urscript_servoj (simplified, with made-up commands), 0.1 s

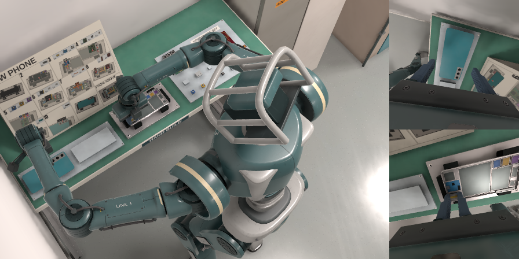R joints 81 -7 -93 68 -97 85 -96, 449 108 41, 0 -1 -100, -15 -99 1, 17. L joints 86 61 -91 77 -91 85 -84, 509 432 76, 0 0 -100, 99 -16 0, 88. Torso joints 416. Base. Camera -268 618 1725, 29 -34 -90, -71 -70 4
right: servoj([1.4213, -0.1165, -1.6240, 1.1834, -1.6985, 1.4899, -1.6824])
right: rq_move(215)
left: servoj([1.4966, 1.0706, -1.5918, 1.3356, -1.5847, 1.4791, -1.4614])
left: rq_move(52)
set_torso([0.416])
set_base([0.000, 0.000, 0.0000])

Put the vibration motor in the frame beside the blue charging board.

right: rq_move(180)
